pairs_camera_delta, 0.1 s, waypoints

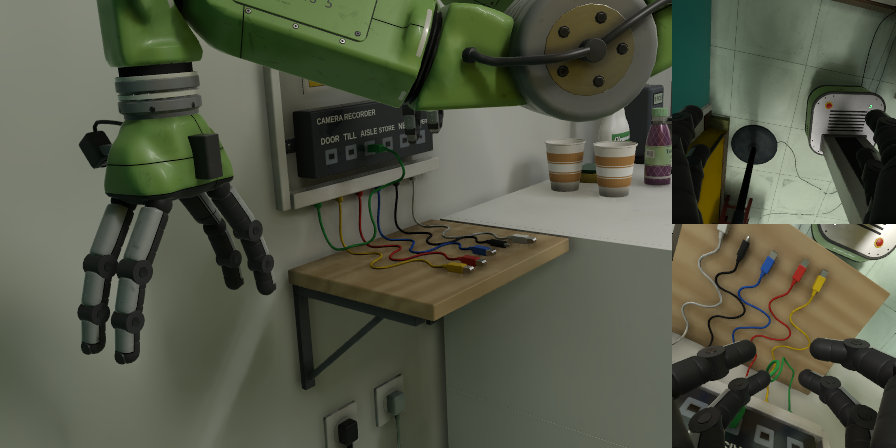R 143 -147 1144, 7 97 25, -22 26 -94, 38, tips 18 -27 131, 18 27 131, -18 20 146, -18 -20 146. L -117 64 558, 7 97 24, 56 -24 79, 126, tips 18 74 147, 18 -74 147, -18 -74 147, -18 74 147. Base. Camera 353, -7 -97 -24

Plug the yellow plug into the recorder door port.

R: position x=+22 y=+28 z=-29 rotation rx=-3.0 ry=-37.5 rz=-9.3 grip=+1 thumb thumb_x=+0 thumb_y=+0 thumb_z=+0 index index_x=+0 index_y=+0 index_z=+0 middle middle_x=+0 middle_y=-1 middle_z=+0 ring ring_x=+0 ring_y=+0 ring_z=+0 | L: position x=-1 y=+0 z=+0 rotation rx=+0.0 ry=+0.0 rz=+0.1 | base forward=+0 left=+0 turn_left=+0.0
